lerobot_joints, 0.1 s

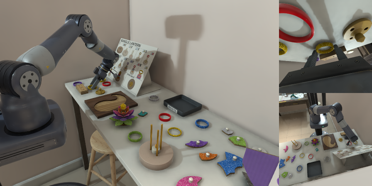R joints -37 73 49 28 86 40, 409 397 818, -61 12 -78, -21 -98 1, 58. Torso joints 512. Base. Camera 127 -690 1286, 45 78 -44, 86 -50 0
{"j1.pos": -37.3, "j2.pos": 73.3, "j3.pos": 49.1, "j4.pos": 27.9, "j5.pos": 85.6, "j6.pos": 40.1, "grip.pos": 53, "t1.pos": 512.0, "forward.pos": 0.0, "left.pos": 0.0, "turn_left.pos": 0.0}

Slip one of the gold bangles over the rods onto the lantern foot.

{"j1.pos": -37.0, "j2.pos": 70.7, "j3.pos": 50.6, "j4.pos": 28.0, "j5.pos": 86.5, "j6.pos": 40.8, "grip.pos": 47, "t1.pos": 512.0, "forward.pos": -0.1, "left.pos": -0.1, "turn_left.pos": 0.0}
